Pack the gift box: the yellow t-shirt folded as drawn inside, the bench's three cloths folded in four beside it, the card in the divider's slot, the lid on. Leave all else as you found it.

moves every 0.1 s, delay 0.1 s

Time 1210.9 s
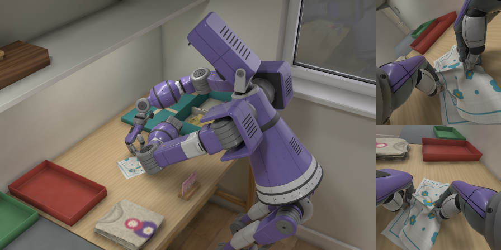C534 R449813662536590477415522452000t516539624i522551626m504548626r487547622e519738697 L461817643497600499584503555000t516462623i521449625m504447625r487451622e470759584

Li499517492
hold
Lt504473487i500518492m501506497r500501500
hold
Li499519492
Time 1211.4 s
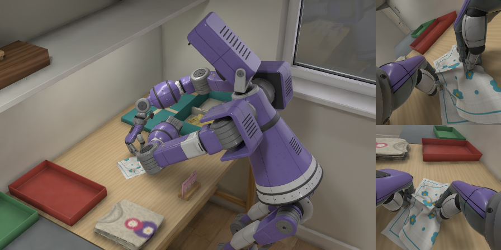C534 R449813662536590477415522452000t516539624i522551626m504548626r487547622e519738697 L461817643497600499584503555000t515460623i520448625m504452623r487452622e470759584

Lt504474487m501503499
hold
Li498520490
Lt504474487m500503499
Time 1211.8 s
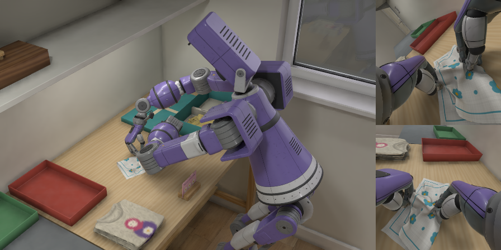C534 R449813662536590477415522452000t516539624i522551626m504548626r487547622e519738697 L461817643497600499584503555000t514458622i521448626m505455622r487453622e470759584

hold
R500499500 L500500500500501500500i498520491
R500497500 L500498499501502500500
R500495500500499501500 L500494499502504501500
R500494500501499502500 L500491499503505502500t504474487i498521490
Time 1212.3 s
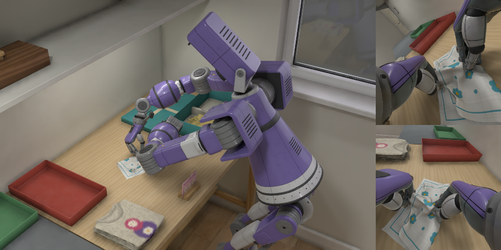C534 R449813662536590477415521452000t516539624i522551626m504548626r487547622e519738698 L461816642496600500585503553000t515458622i521448626m505455622r487453622e470759584

R500493500e501491504 L500489500503505502500m500503498e494492494
R500493501501500501500e501490504 L500489500503504501500
R500493500501499502500 L500490500503505501500
R501493500 L500490499502505502500
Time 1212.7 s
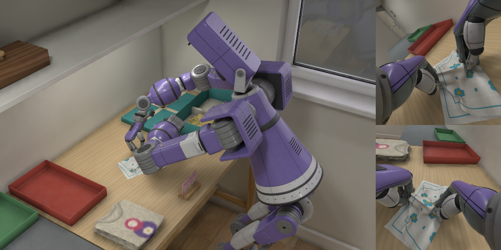C534 R449810662534591478415520451000t516539624i522551626m504548626r487547622e519735699 L461812642494600505588503547000t514458622i521448626m504455622r487453622e468756581

R501494500 L499492499502504502500
R500496500500500501500 L500495500
L500498500501501500500
L500499500500501500500t505474487
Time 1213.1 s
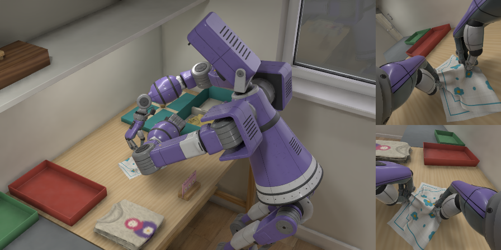C534 R449808662533592479415519450000t516539624i522551626m504548626r487547622e520733701 L461809642492599508590504543000t514458622i521448626m504455622r487453622e466755579

hold
hold
Li498522490
R501499500501500500500 L500498500500501500500
R501495500501500501500 L500495500501503501500
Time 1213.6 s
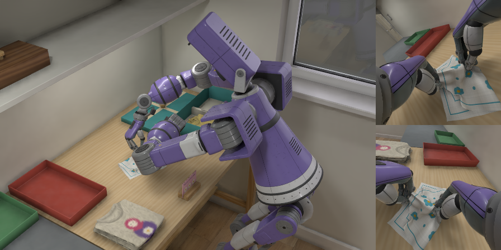C534 R449808662532592479415519450000t516539624i522551626m504548626r487547622e520733701 L461809642493599508591504542000t515458622i522448626m504455622r487453622e466755578

R502491500501501503500 L500490499502505501500t504473487m500504499
R502487500501501504500 L501486499503507501500
R503485501502501504500 L501483500504508502500
R503483501502501504500 L500482501504509502500t504472486i496523489m501504498
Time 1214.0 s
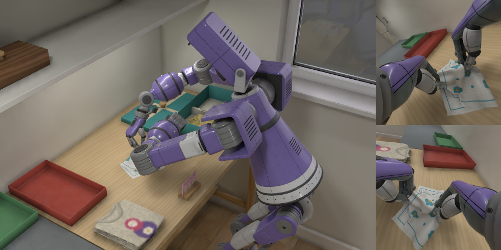C534 R450804662528594481414516452000t516539624i522551626m504548626r487547622e522730704 L461804642492599511594504535000t515457623i522447626m504457622r487453622e465753576

R503483502502502504500 L500482501504509502500e494487489
R502482502502502505500 L500481501503509502500e494486489
R502482503502502504500 L501482501503509501500i496524489e495487490
R503482504502503504500 L500482502502509501500
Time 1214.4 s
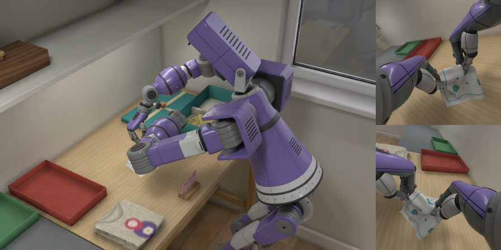C534 R451796663522596483412512454000t516539624i522551626m504548626r487547622e525723709 L461796643491598518597505523000t515457623i522447626m504457622r487453622e463748571

R503482505502504504500e507479507 L500483503502509501500
R503482506502503504500e508477506 L499482504501509501500
R503483506502503503500e508479505 L499483505501508500500
R503484506502503503500e508483505 L499484505501507500500
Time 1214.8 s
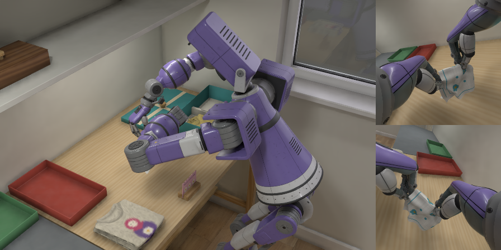C534 R451790665516598485409508458000t516539624i522551626m504547626r487547622e528714712 L461790644492597521599506511000t515457623i522447626m504457622r487453622e461743568

R502486505502503503500 L499486504502507500500
R501490505502502502500 L499490503501505501500
R501493503501501501500 L499494502501503501500
hold
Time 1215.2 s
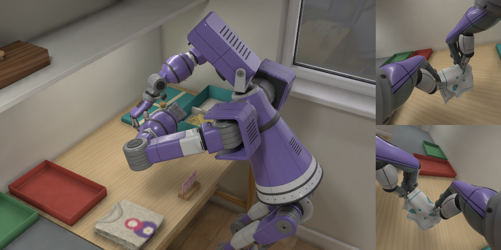C534 R452784667511599487407506462000t516539624i522551626m504548626r487547622e531708713 L461784646493597523600507502000t515457623i522447626m504457622r487453622e460740566

hold
L500500500
hold
hold
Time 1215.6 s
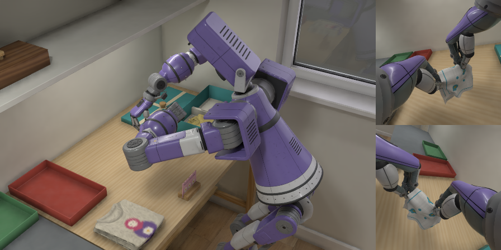C534 R452783668511599487407505463000t516539624i522551626m504548626r487547622e532708714 L461783646493597524600507501000t515457623i522447626m504457622r487453622e460739566

hold
hold
hold
hold
R501495503501502501500 L501495503500502500500
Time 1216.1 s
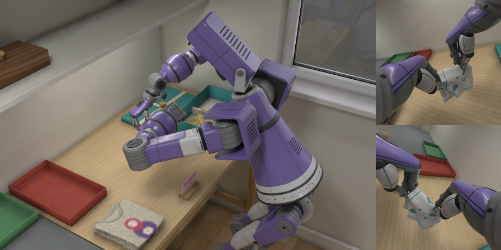C534 R452783668511599487407505462000t516539624i522551626m504548626r487547622e532708714 L461783646493597524600507501000t515457623i522447626m504457622r487453622e460740566

R503490507501504501500 L501489507500504500500
R505485512502505501500 L501484511500506501500
R507483515502506501500 L501481514501508501500
R507481518503506501500 L502480516501509501500
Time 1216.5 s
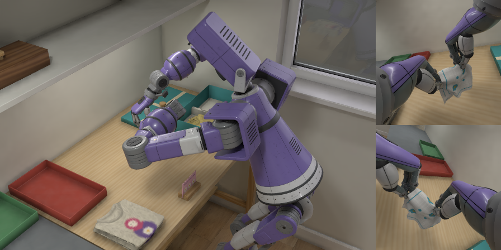C534 R453780670509599488406505467000t516539624i522551626m504548626r487547622e534704715 L461780649494597524600507496000t515457623i522447626m504457622r487453622e460738567

R508482519503507501500 L503481517501509501500
R509484520503507501500 L504483519501509501500e498488510
R509486521502507502500e519494510 L504485520501509501500
R509488522502507501500 L504487521502509500500
